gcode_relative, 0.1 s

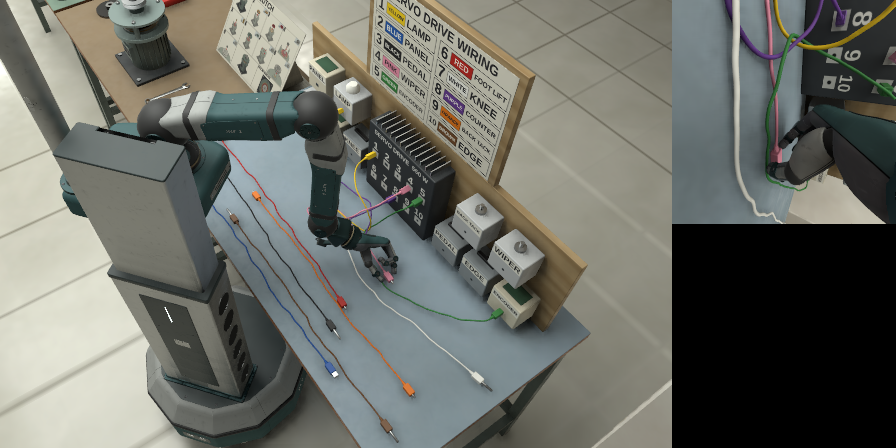R 103 -517 813, -47 -56 -68, 80 -60 -5, 15, tips 15 26 124, 15 68 125, 6 44 74. Base. Camera -733 -624 2158, 57 17 -80, 29 -96 0

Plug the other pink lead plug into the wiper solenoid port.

G91 G1 X0.0 Y0.0 Z0.0 A0.0 B0.0 C0.0 S7.3
